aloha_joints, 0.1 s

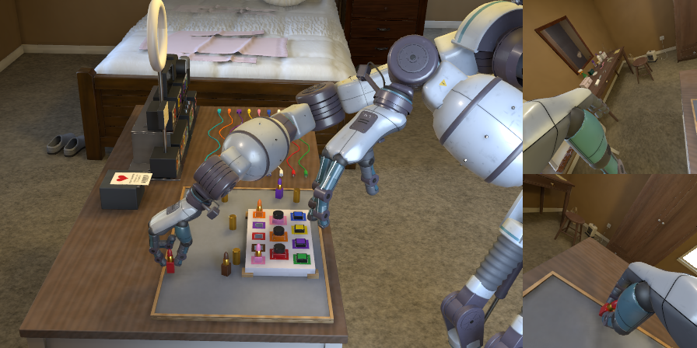R joints 86 27 -70 64 33 -67 64, 957 -203 55, 0 -1 -100, 93 -37 0, 3, tips 22 41 153, 24 75 154, 9 54 91. L joints 97 48 -52 109 51 -105 63, 750 258 431, 0 0 -100, -94 -34 0, 119, tips 22 14 152, 30 -130 154, 6 -130 154. Torso joints 487. Camera 1245 1067 962, -34 -82 -46, -93 38 2
[1.698, 0.836, -0.914, 1.902, 0.896, -1.836, 1.100, 1.00, 0.022, 0.014, 0.152, 0.030, -0.130, 0.154, 0.006, -0.130, 0.154, 1.494, 0.466, -1.230, 1.114, 0.569, -1.166, 1.118, 0.03, 0.022, 0.041, 0.153, 0.024, 0.075, 0.154, 0.009, 0.054, 0.091, 0.487]

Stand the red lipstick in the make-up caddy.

[1.699, 0.836, -0.915, 1.903, 0.896, -1.838, 1.101, 1.00, 0.022, 0.014, 0.152, 0.030, -0.130, 0.154, 0.006, -0.130, 0.154, 1.492, 0.552, -1.213, 1.250, 0.630, -1.153, 1.020, 0.00, 0.023, 0.054, 0.149, 0.026, 0.064, 0.151, 0.009, 0.054, 0.087, 0.487]
